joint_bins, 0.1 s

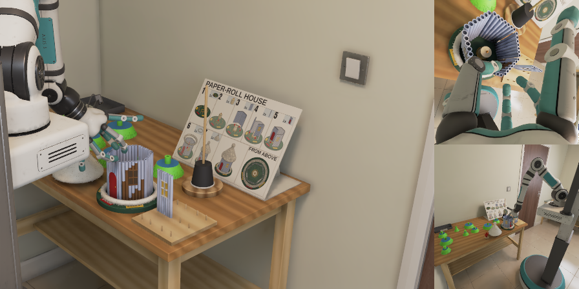R joints -37 41 127 87 -40 73, 497 128 181, 53 -40 -75, -61 -79 0, 40, tips 0 -28 147, 107 -35 134, 16 22 147, -17 23 147, -113 -37 129. Torso joints 832. Base. Camera -641 -921 840, 78 49 -38, 55 -83 5

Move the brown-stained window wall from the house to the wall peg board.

129 129 128 128 128 129 65 128 128 128 128 128 128 128 128 128 128 128 128 128 128 128 128 128 128 128
